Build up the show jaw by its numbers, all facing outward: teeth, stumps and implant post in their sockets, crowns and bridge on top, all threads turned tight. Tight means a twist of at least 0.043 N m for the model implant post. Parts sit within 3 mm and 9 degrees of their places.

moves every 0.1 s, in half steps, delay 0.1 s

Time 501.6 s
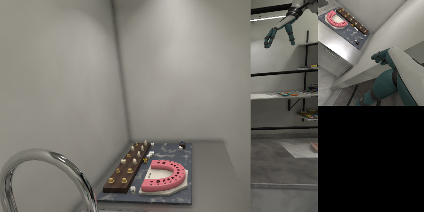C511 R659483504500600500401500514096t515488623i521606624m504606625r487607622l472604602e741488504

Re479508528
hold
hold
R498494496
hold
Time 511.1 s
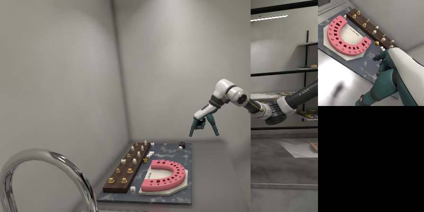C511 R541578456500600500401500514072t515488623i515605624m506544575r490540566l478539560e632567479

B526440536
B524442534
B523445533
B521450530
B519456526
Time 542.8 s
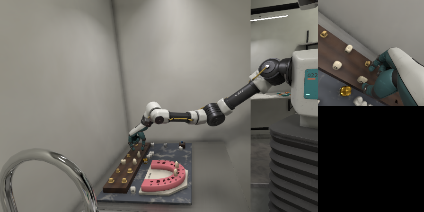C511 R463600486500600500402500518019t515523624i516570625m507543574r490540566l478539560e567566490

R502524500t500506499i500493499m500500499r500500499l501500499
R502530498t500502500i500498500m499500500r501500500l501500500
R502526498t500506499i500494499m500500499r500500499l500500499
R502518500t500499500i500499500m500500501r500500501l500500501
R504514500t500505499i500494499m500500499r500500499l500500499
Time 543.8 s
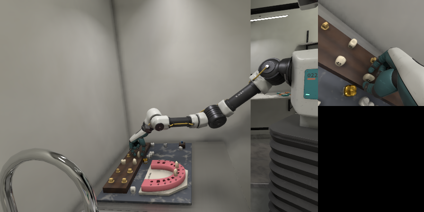C511 R463609486500600500402500518014t515527624i515567626m506543574r490540566l479539560e568568488

Ri501493500
Rt500504500i501493500
Rt500499500i501494500
Rt500501500i500496500
Rt501506498i501494497m500500499r500500499l500500499
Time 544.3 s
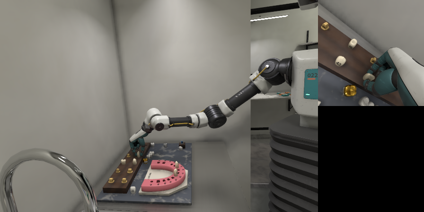C511 R463609486500600500402500518005t515531625i516559626m506543574r490540566l478539560e568568488

Rt501513496i501492496m500500497r500500497l501500497
R504494500t502516495i502489495
R504472498t501514496m500500497r500500497l501501497
R508448495t501512497i502488496m500500497r500500497l501501497
R525438473500502502500m500500497
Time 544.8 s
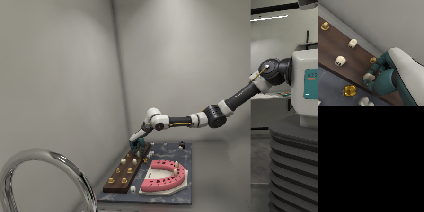C511 R463607486500600500402500518001t515534624i516557625m507543571r490540563l479539557e568567489

R548446446500504500500t501507498i501492498m500500497r500500497l500500498
R566462424500506500500t501506498i501494498m500500497r500500497l500500498
R573480416500508500500t501507498i501493498m500500497l500500498
R579490409500508498500t501509498i501491497m500500497r500501497l500501498
R578492407500508498500t502510497i502490497m500500497
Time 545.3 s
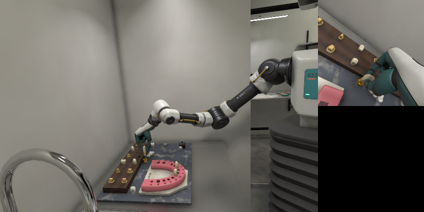C511 R475597473499600501402499522002t515533624i516557625m507544567r490540559l479540553e573572491

R577494409500508498500t502511497i502489496l500501499
R577494409500508500500m500501498r500501499l500501499
R578494407500508500500t502513496i502488495
R577494409500506498500t501513496r499501499l500501499
R575494411500506498500
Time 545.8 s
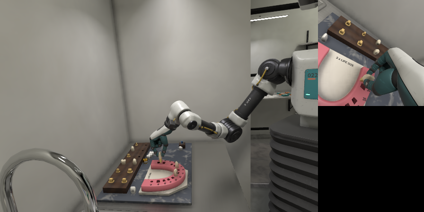C511 R494595450499600501404499529002t515534624i516556625m507545563r490542557l478541551e582585473

R570496418500506498500
R554506438500506500500
R536514460t502511497i501490497r500501499
R516512484t501507498i500494498
R506504495500500498500t501506499i500495499m500500501r500501501l501499501
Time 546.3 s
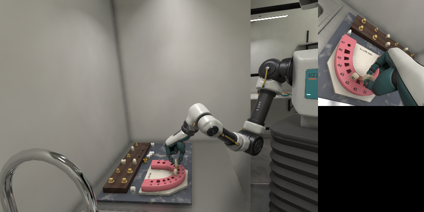C511 R510597431500600500406499534002t515534624i516557625m507545563r490542556l478542551e595592450

Rm500500502r500500502l501499502
hold
Rm500500502r500499502
R502498498502504502500
R502500498506508501500
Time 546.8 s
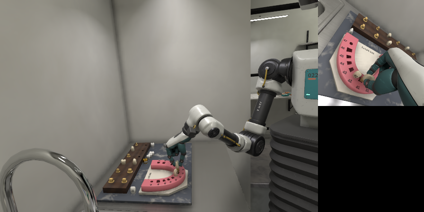C511 R510598431500600501406500534002t515534625i516557626m507545565r490542558l479541553e595591450

R500504498508508501500
R500506498
R502508500
R504508500
R504506500
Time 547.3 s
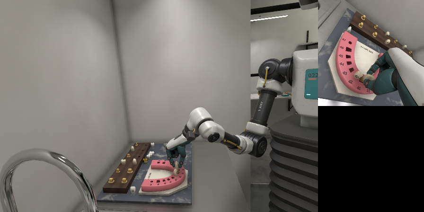C511 R509599431500600505407498538002t515534625i516557626m507545566r490542559l479541553e596591448

R502506500
R502508498
R502508498
R502508500
R502508500
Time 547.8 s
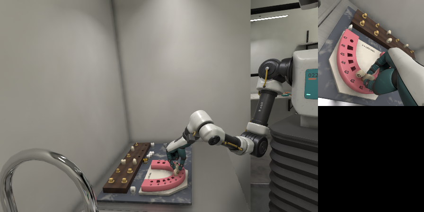C511 R509602431500600504407498538002t515534625i516557626m507545566r490542559l479541553e597592448

R502508500
R504508500
R502496500t501507498i501493498l500500501
Rt501508497r500500499l501500500
Ri501492497m500500499r500501499l500500499
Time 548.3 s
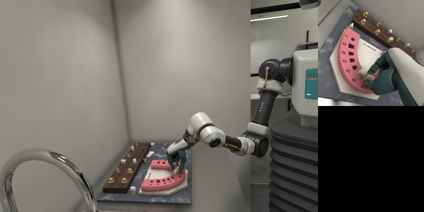C511 R510604431500600504407498538002t515534625i516557626m507545566r490542559l478541553e598592449

hold
hold
hold
Rt501506499i501495499r500500499
R504500498r500499500
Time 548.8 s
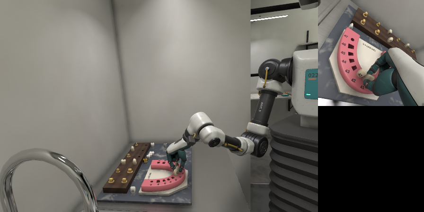C511 R509604431500600504407498538002t515533624i516556625m507545565r490543558l478541552e598592449

R504504498m500500501l501500501
R502506500r500500501
R502504500t501508498i501493498
Rt501509497i501492497m500500499
Rt500510497i501491497r500501499l500500499
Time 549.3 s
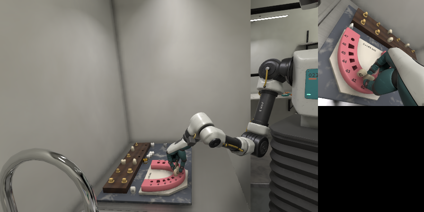C511 R510604431499600504407498538002t516533624i516556626m507545565r490542558l479541553e598592449

Rt501512496i502490496m500500498r500501498
R502498498500500500500m500500498l500501498
hold
Rr500500499
hold
R502496498
hold
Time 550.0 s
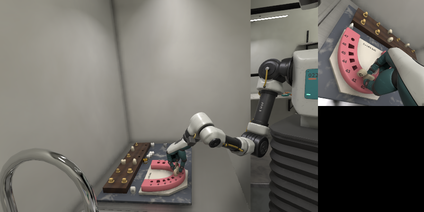C511 R510604431499600504407498538002t516534624i517556626m507545563r490543556l478542551e598592449

hold
hold
R502498500t501509497i501491497
Rt500503499i500497499
Rt500499500i500501500
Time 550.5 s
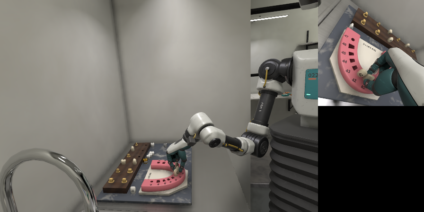C511 R510604431499600504407498538002t516534624i517556626m507545563r490543556l478542551e598592449

Rt500497500i500503500
Rt500496500i500505500
Rt500493500i499510500m500499504r500499504l500499501
Ri499507500l501498505
Rt500498500i499504500m500498508r500497504l500498504
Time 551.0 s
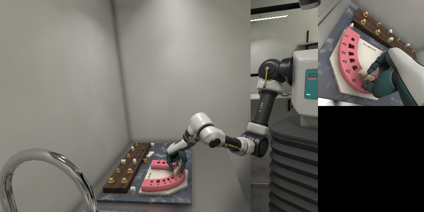C511 R509604431499600504407498538013t515526624i516566626m507544566r490542559l478541552e598592449

R502494498i499501500m499500506r500499505l501498504
R502478498m499500503r500499505l500499504
R500460502t499496500i499505500m500500502
R485442514498498500500t500495500i500505500m500500502l500500503
R465436530494494501500r500500501
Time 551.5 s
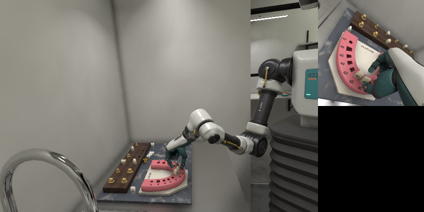C511 R509599432499600504407498538016t515525624i515569626m506543572r490540565l478539558e596592448

R439452547492492503500t500498500i500502500m500501502
R422474561492490503500
R415490566490490503500
R417494565490490503500
R416494563490490503500
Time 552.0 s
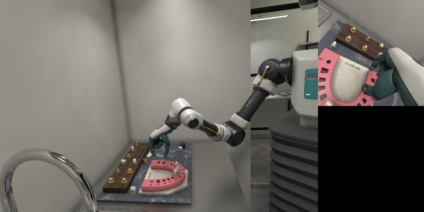C511 R488592447498600496404499530021t515522624i515572626m506544574r490540566l479539559e578582470

R416494563490490503500
R413496566490492503500
R415500566490492503500
R422512559490490503500
R431526552490490503500
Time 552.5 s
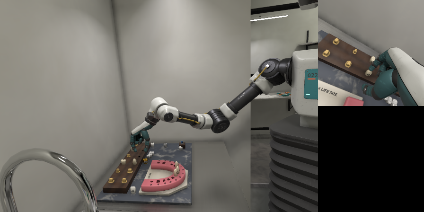C511 R466592463498599487402501521021t515522624i515572626m506544574r490540566l479539559e567569481

R457538533492494503500
R483542514496496502500
R502530500
hold
R504498498500500502500
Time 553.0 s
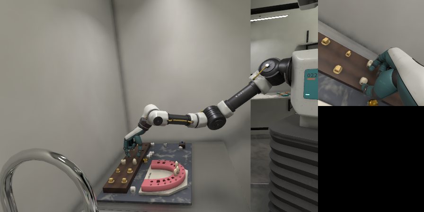C511 R460600467498599483402501518021t515522624i515572626m506544574r490540566l479539559e565567481

hold
hold
R504512500t500502500i500498500
R502526500t500506499i500493499m500500499r500500499l500500499
R504532500t500502500i500497499m499500500r500500501l501500500
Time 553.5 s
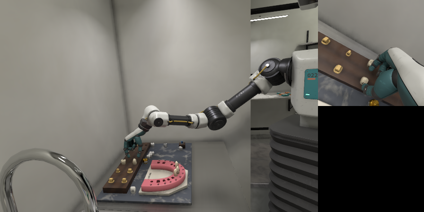C511 R460602467497599483402500518020t515523624i515571626m506544574r490540566l479539559e565568481

R502524500t500507499i500493498m500500499r500500499l500500499
R504520502t500499500i500499500m500500501r500500501l500500501
R504514500t500504499i500495499m500500499r500500499l500500499
R504506500t501508498i501491498m500500497r500500497l501500498
Rt500500501i500501500m500500501r499500500l501500500
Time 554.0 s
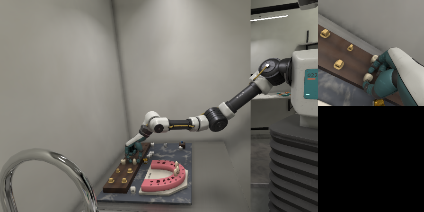C511 R460609468497599483402500518011t515528623i516564624m506544573r490540565l479539559e566569480

Rt500504500i500498500m500500499r499500500l500501500
Rt501508499i501494499m500500497r500501498l500501498
Rt501511497i501490498m500500497r500500497
Rt501511497i501491498m500500497r500500497
Ri501491497m500500497r500500497l501501498
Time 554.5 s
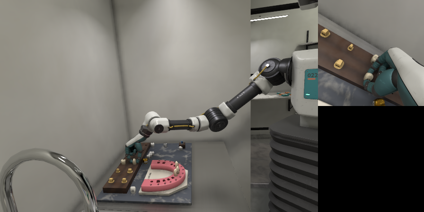C511 R460609468497599483402500518005t516532623i516560624m506544570r490541562l479540556e566569480

R502484500t500511497i501490497l501501498
R502464500m500500497r500501497l500501498
R515450486500506500500m500500497r500501497l500500498
R537450466500518500500t501512497m500500497l500500498
R558464445500528500500
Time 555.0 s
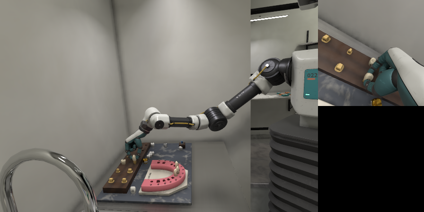C511 R463601465496599483403500523005t515532623i516560624m507544565r490542558l479541553e567570481

R569476434500534500500i502490497m500501498r500501498l500501498
R575484429500536500500
R574488425500536500500
R574488425500536500500
R576490425500538498500
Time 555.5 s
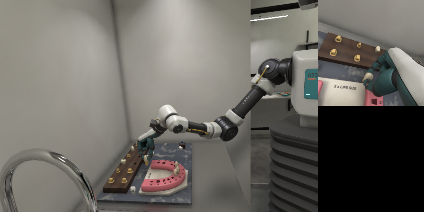C511 R479598449491598485413499549005t515533624i516561625m507545563r490542556l478542551e575579472

R575490427500536498500
R574488425500536498500
R573490428502536498500
R571492430502534500500
R558500441500528500500
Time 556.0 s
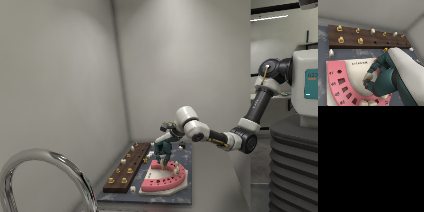C511 R497595431487598489433500575005t515533624i516561625m507545563r490542556l478542551e585586447

R542510459500520498500
R524512479500512498500
hold
hold
hold
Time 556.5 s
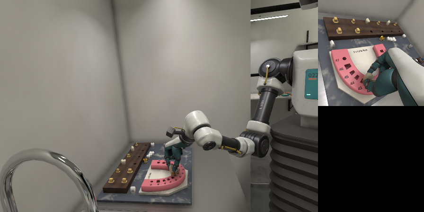C511 R504598424486599490444500583005t515533624i516561625m507545563r490542556l478542551e591586436

Rt502511497i501489496r499501500
R504496498
R504500498500498502500
R504502498502496504500
R504506498
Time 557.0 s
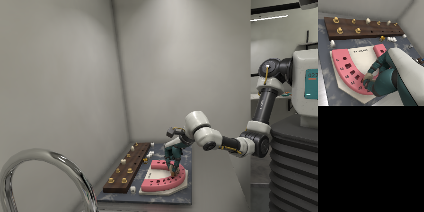C511 R504598424485598491443499582005t516532624i516560624m507545563r490543556l478542551e592586436

R504506498
R502508500
R502508500
R502508500
R504508500
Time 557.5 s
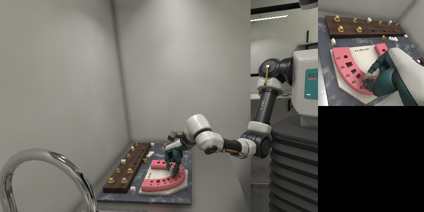C511 R504601424485598491442498582005t516532624i516560624m507545563r490543556l478542551e593587436

R504508500
R504508500
R502508500
R502508500
R502508500
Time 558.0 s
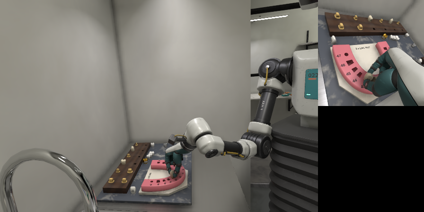C511 R504604424485598491442498582005t516532624i516560624m507545563r490543556l478542551e594588437

R504508498
hold
R502496500
R502496500
hold
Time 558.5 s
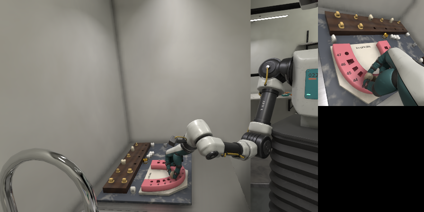C511 R504605424485598491442498582005t516532624i516560624m507545563r490543556l478542551e595588437

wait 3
Rt501508498i501492498
Rt500503499i500497499
Rt500499500i500501500
Rt500497500i500503500
Rt500497500i500503500
hold
Rt500497500m500500502r500499502l500499501
Ri500502500m500499506r500498503l500498504
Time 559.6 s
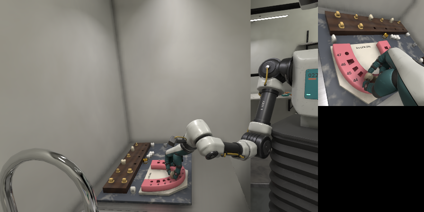C511 R504605424485598491442498582011t515529624i516564624m507545563r490543556l478542551e595588437

R504492500i500503501m500498507r500499503l501497504
R504472500m500500504r500499506l501499505
R498448502500496500500t500497501i500504501m500500502
R473432513500484500500t500497500m500500502l501500503
R447434530500470500500m500500502r500500502l500500502
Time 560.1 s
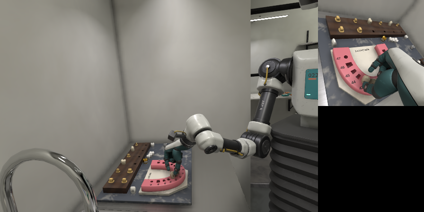C511 R504599424485598491440498580016t515525624i516568626m507544569r490541563l478540557e593587437

R420454545500462500500m500500502r500500502l500500502
R407478552500460500500m500500502
R401492555500460500500
R399494555498460500500m499500502r500499501
R399498553498460500500m499500502
